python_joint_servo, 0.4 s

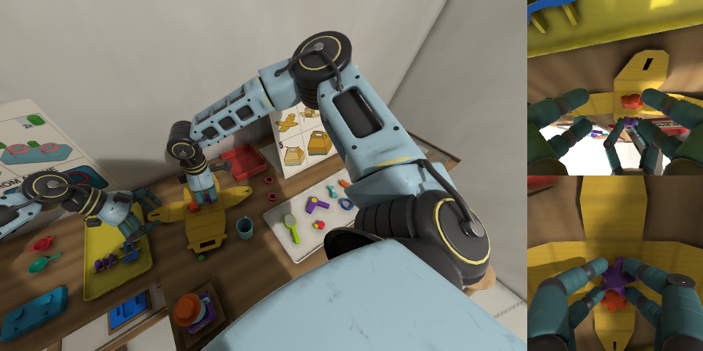R joints 112 26 -126 98 -73 63 82, 470 -107 44, 0 0 -100, -94 34 0, 15, tips 19 -15 129, 19 16 130, -19 18 130, -19 -20 131. L joints 88 33 -102 82 -55 63 16, 490 41 53, -20 -54 -82, 94 -34 0, 48, tips 19 32 116, 19 -32 115, -19 -32 116, -19 32 116. Torso joints 629. Base. Head -38 50. Camera 115 -47 524, 50 -40 -77, -62 -79 0
right.servo_j([1.948, 0.455, -2.192, 1.717, -1.269, 1.104, 1.432])
right.gripper.move(0.015)
right.move_thumb(0.019, -0.015, 0.129)
right.move_index(0.019, 0.016, 0.130)
right.move_middle(-0.019, 0.018, 0.130)
right.move_ring(-0.019, -0.020, 0.131)
left.servo_j([1.541, 0.583, -1.783, 1.431, -0.963, 1.099, 0.286])
left.gripper.move(0.048)
left.move_thumb(0.019, 0.032, 0.116)
left.move_index(0.019, -0.032, 0.115)
left.move_middle(-0.019, -0.032, 0.116)
left.move_ring(-0.019, 0.032, 0.116)
torso.move(0.629)
base.move(0.000, 0.000, 0.000)
head.move(-0.665, 0.874)

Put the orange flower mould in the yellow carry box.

right.servo_j([1.946, 0.457, -2.194, 1.716, -1.272, 1.101, 1.430])
right.gripper.move(0.000)
right.move_thumb(0.019, -0.010, 0.127)
right.move_index(0.019, 0.006, 0.126)
right.move_middle(-0.019, 0.005, 0.126)
right.move_ring(-0.019, -0.005, 0.126)
left.servo_j([1.539, 0.579, -1.782, 1.425, -0.963, 1.099, 0.284])
left.move_thumb(0.019, 0.033, 0.117)
left.move_index(0.019, -0.033, 0.116)
left.move_middle(-0.019, -0.033, 0.117)
left.move_ring(-0.019, 0.033, 0.117)
